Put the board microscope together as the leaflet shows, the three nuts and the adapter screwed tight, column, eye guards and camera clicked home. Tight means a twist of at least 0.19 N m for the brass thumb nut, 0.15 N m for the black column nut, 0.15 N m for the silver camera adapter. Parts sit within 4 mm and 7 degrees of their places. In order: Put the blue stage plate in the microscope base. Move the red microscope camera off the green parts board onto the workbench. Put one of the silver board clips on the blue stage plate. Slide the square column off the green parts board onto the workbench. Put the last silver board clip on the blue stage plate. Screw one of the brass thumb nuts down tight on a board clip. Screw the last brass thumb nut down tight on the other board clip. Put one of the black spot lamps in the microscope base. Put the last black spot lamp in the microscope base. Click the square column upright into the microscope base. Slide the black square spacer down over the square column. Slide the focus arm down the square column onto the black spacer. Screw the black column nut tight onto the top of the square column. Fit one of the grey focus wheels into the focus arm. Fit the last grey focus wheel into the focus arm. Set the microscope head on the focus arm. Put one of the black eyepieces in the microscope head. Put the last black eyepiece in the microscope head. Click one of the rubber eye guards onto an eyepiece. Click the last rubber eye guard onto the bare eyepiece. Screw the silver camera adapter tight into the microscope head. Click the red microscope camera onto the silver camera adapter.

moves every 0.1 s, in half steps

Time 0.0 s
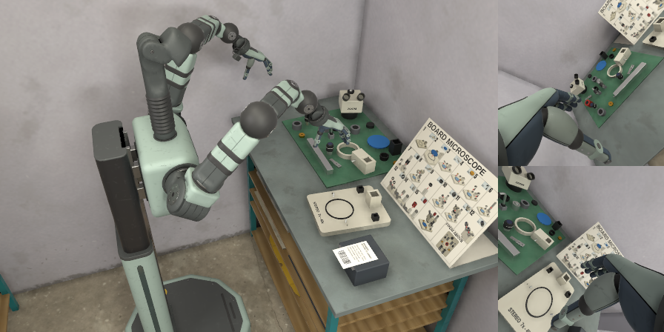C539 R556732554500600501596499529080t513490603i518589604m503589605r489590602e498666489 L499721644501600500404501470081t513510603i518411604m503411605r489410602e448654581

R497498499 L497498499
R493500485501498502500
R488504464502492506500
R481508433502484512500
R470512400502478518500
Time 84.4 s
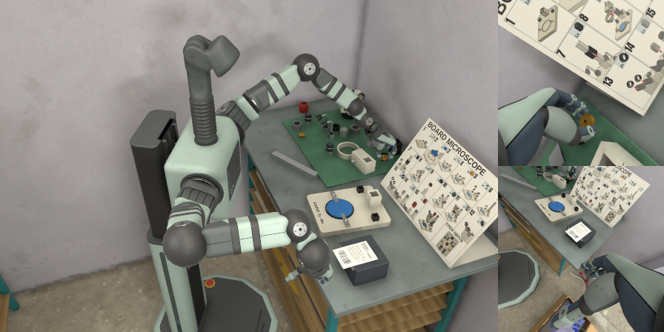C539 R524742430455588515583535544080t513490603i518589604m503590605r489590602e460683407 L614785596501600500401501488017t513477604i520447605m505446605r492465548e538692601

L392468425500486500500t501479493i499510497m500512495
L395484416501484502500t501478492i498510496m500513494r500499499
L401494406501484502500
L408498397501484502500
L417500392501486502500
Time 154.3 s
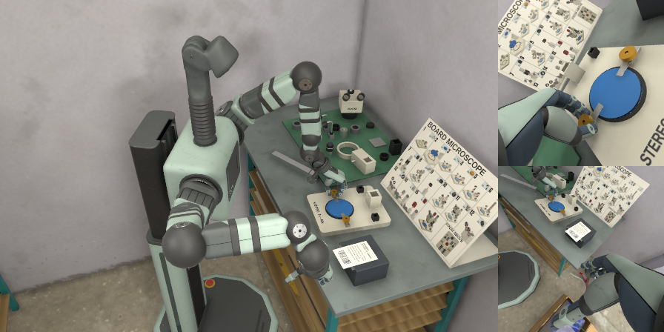C539 R524742430455588516583534544080t513490603i518589604m503590605r489590602e460683407 L566796561500600501400500504016t515476604i519449605m505447604r491463547e535678562

L501502502497566499500t497478492
L501500502497574499500
L503500501497584499500
L503500501497594499500
L503500501497602499500
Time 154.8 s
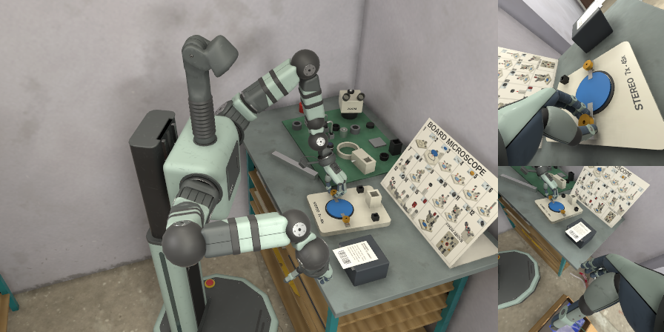C539 R524742430455588515583534544080t513490603i518589604m503590605r489590602e460683407 L565796561499600500435499576016t515477604i519449605m505447604r491463547e536682587

L503502501497610499500
L503500501497612499500
L503500501497612499500t496477491e529540467
L504502499497614499500
L504500499499614498500
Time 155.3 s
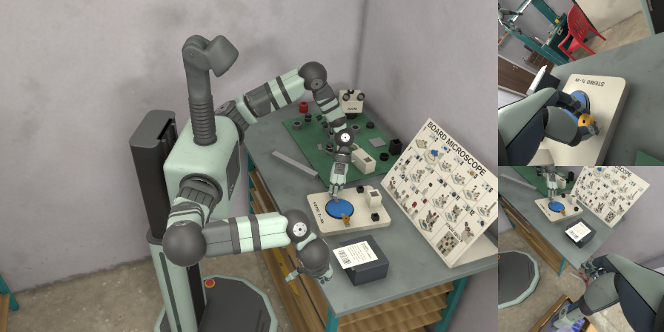C539 R524742430455588515583534544080t513490603i518589604m503590605r489590602e460683407 L565796562499600500533500594016t515476604i519449605m505447604r491463547e542690583

L502500499497612499500
L502502499497612499500
L502502499497614499500
L501502497500614500500
L501502496500612500500
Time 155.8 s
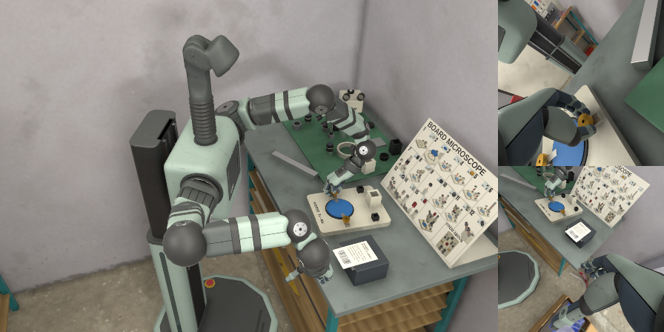C539 R524742430455588515583535544080t513490603i518589604m503590605r489590602e460683407 L565796562500600501598500519016t513475604i519448605m505445605r491463547e546700565

L501502496498608501500
L499502496498594501500
L499502496498572501500
L497500497500540500500
hold
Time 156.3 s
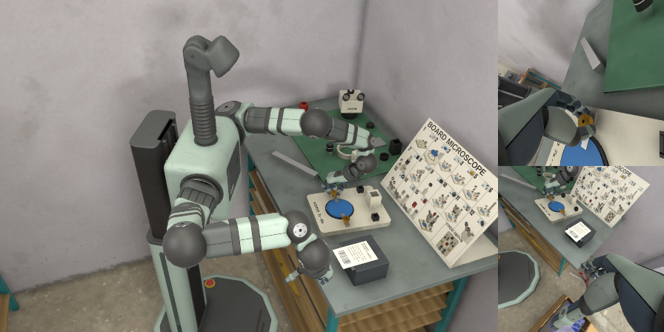C539 R524742430455588515583534544080t513490603i518589604m503590605r489590602e460683407 L566796562500600501591500458016t512475604i519448605m505445605r491463547e540706540

hold
hold
L497502497498496501500t498485495i500506498m500509497
L495502497498490501500t499496499i500502499m500503499
L495502497498478501500t500501500i500499500m500499500
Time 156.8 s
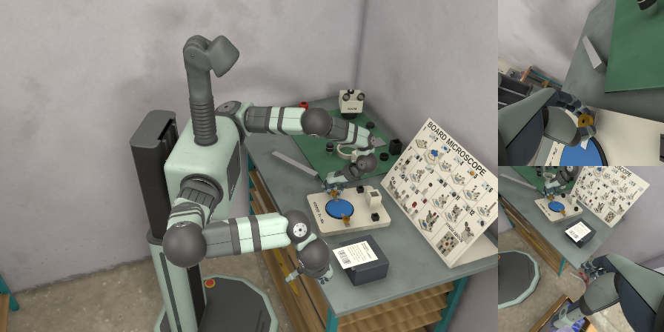C539 R524742430455588515583534544080t513490603i518589604m503590605r489590602e460683407 L566796562500600501593501463018t512477604i520448605m505445605r491463547e541705542

L497502497500458500500i499499500
L497502497499428498500i499499500m500499500
L497500499499400498500t500501500i499500500m500499500
L498498501499388498500t500503500i499498500m500497500
L498496501499388498500t501505500i499494500m500496500r500501503
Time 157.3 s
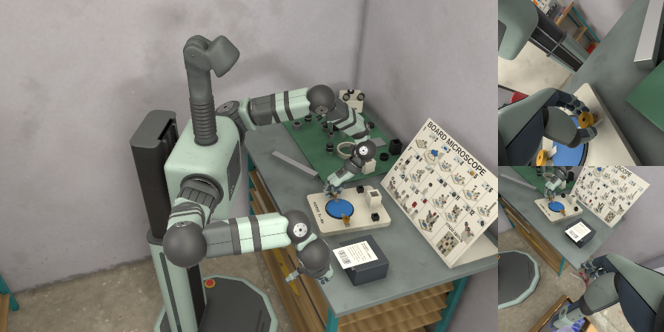C539 R524742430455588515583534544080t513490603i518589604m503590605r489590602e460683407 L565796562500600501591499542024t512479604i519443606m505442605r491463547e546700565

L499496498500388500500i500494499r500501504
L499498498500388500500r500501504
L498498501500388500500i501499500r500501504
L499498503500388500500r500501504
L499498503502388499500r500501504
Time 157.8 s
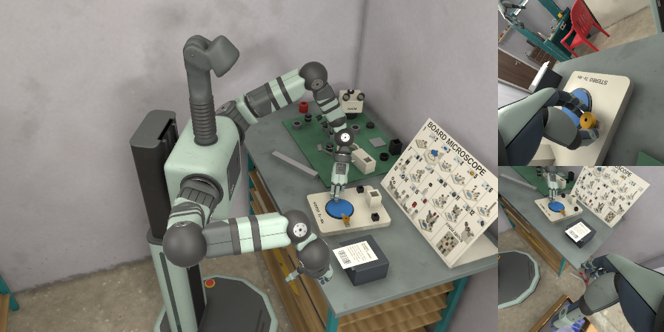C539 R524742430455588516583534544080t513490603i518589604m503590605r489590602e460683407 L566796561499600500518500598031t513482604i520438605m505439605r491465553e542690583

L499498503502388499500
L498498501502388499500
L498498501502388499500
L501498502502392499500
L501498502502396499500e492478450
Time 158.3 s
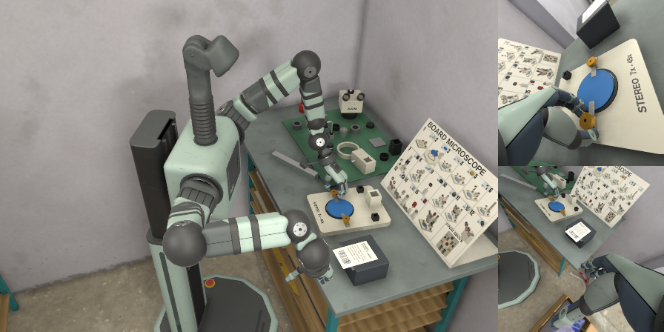C539 R524742430455588515583534544080t513490603i518589604m503590605r489590602e460683407 L565796562497600500417498556031t513483604i520439605m505439605r491466555e537681584

L500498500501410497500e494484454
L500498500501424497500e497490463
L501500502502432499500e501498458
L501498504502432499500
L501498502501432497500e497508394
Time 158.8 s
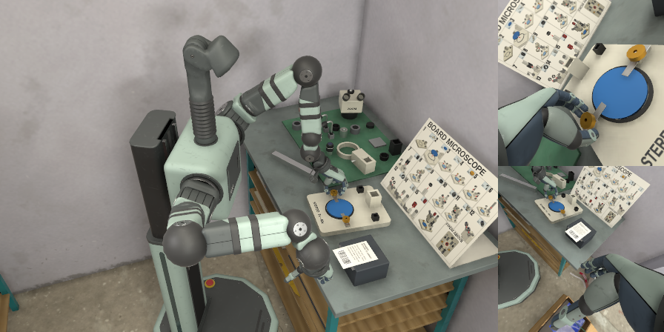C539 R524742430455588515583535544080t513490603i518589604m503590605r489590602e460683407 L566795562499600499401498490031t513483604i520439605m505439605r491466555e535678570

L500498500501432497500
L500500500502426499500e496518423
L501500502502410499500
L499500504500394500500
L499500503500386500500
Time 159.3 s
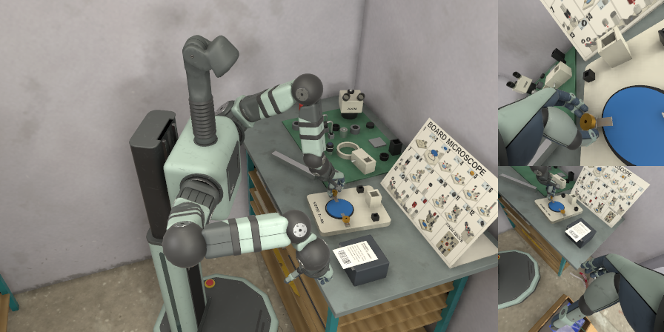C539 R524742430455588515583534544080t513490603i518589604m503590605r489590602e460683407 L566795562500600499432499427031t513483604i520439605m505439605r491466555e534682551

L498500501502384499500
L498500501502386499500
L496500501500392500500
L496500501500408500500
L497500503501430502500
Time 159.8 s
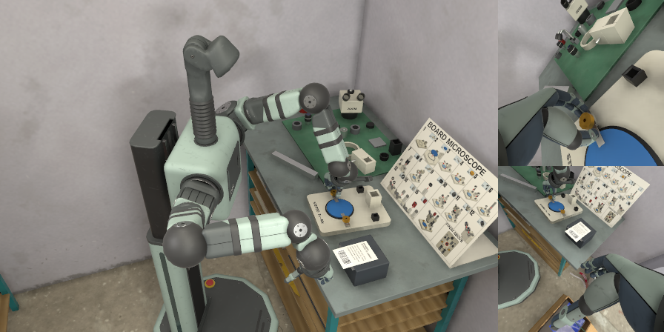C539 R524742430455588515583534544080t513490603i518589604m503590605r489590602e460683407 L566795561501600499532499405031t513483604i520439605m505439605r491466555e540691552

L499500503500462500500
hold
hold
L496498501t500499500i500502500m500502500
L494498502501504502500t500496500i500505500m500505500
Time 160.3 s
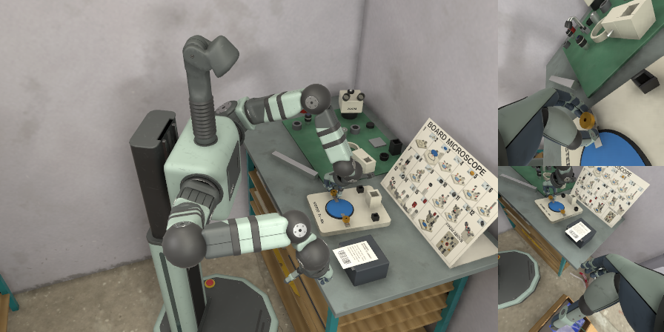C539 R524742430455588516583534544080t513490603i518589604m503590605r489590602e460683407 L566795561501600500542499409030t513482604i520439605m505440605r491466555e541693554

hold
Li500505500m500505500
L499498503498502501500t500497500i500505500m500505500
L499498503498504501500i500503500m500505500
Lt500497501i500499500m501500500
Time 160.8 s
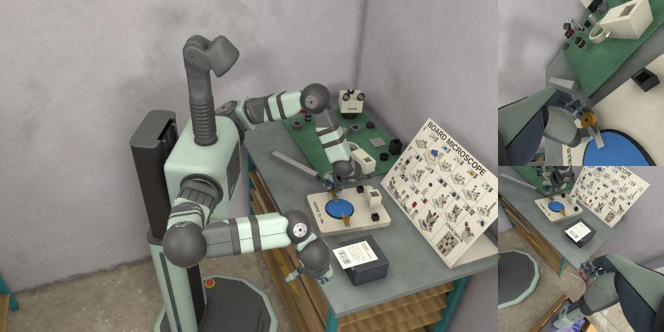C539 R524742430455588515583534544080t513490603i518589604m503590605r489590602e460683407 L565795562500600499539499408020t513478604i520445606m505446606r491466555e541692554

L498500501500506500500t500497500i499503499m500502499
L498500501500524500500t501487497i499508498m500507497r500500498
L499500503499550498500t502480493i498513496m499512495
L499500503499578498500t502478492i498513496r500500498e473472469
L501500502500600500500t502477492i498514496m500513495r500500498
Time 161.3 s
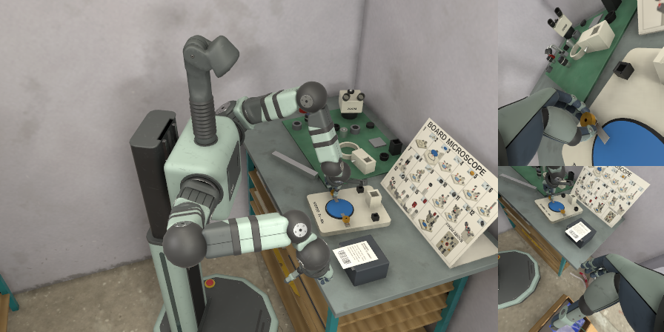C539 R524742430455588515583534544080t513490603i518589604m503590605r489590602e460683407 L565795562500600500494500400017t513476604i520446605m504447605r491466553e537688550

L501498502500610500500m500512495r500500498
L501500502498612501500r500500498
L500500500498612501500r500500498
L498500501498610501500
L498500501498598501500t501477491r500499498
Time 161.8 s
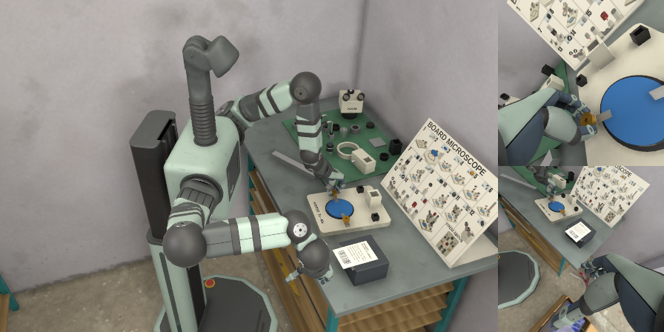C539 R524742430455588515583534544080t513490603i518589604m503590605r489590602e460683407 L565795562499600500416499446017t513476604i520446606m505447605r491466550e533681551

L497500499498582501500e506486546
L497502499498574501500e502488539
L497500499498572501500r500499498e509492575
L497500499498570501500
L498500501498568501500
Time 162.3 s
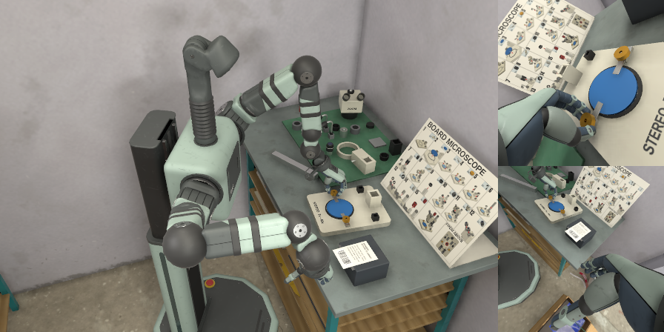C539 R524742430455588516583534544080t513490603i518589604m503590605r489590602e460683407 L565795562499600501402499520017t511476604i520447606m504447605r491464548e535678570

L498500501498572501500
L497500499498580501500
L497500499498588501500
L497500499498600501500
L497500499497608499500
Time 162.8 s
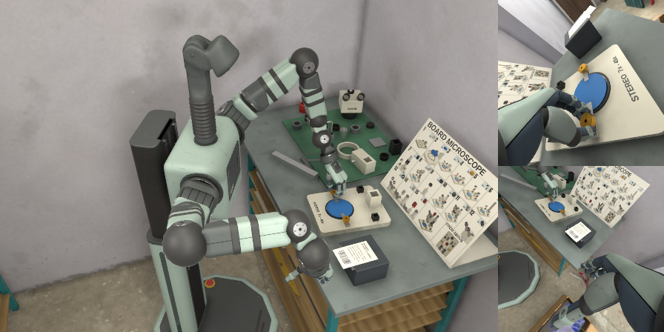C539 R524742430455588515583534544080t513490603i518589604m503590605r489590602e460683407 L565795562499600501448499585017t511477604i520447606m505447605r491464547e536682591

L498500501497612499500t504477491r500500499
L498500501500612500500e529534466
L498500501500612500500
L496500501500612500500
L496500501500612500500
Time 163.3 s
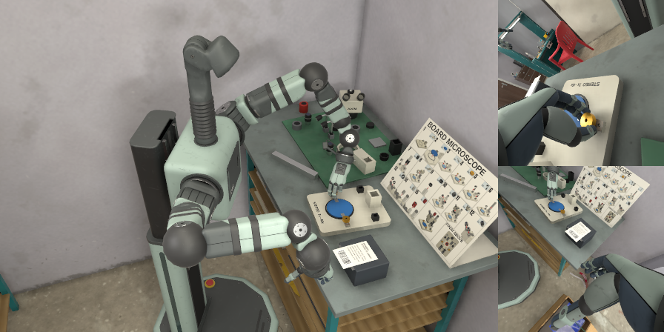C539 R524742430455588515583534544080t513490603i518589604m503590605r489590602e460683407 L565795561501600500549499587017t513477604i520447606m505448605r491464546e542691583

L496500501501612502500
L496500501501612502500
L499500503500612500500
L499500503500610500500t502479493i498512496m500509497
L499500503500608500500t502481494i498511496m500508497
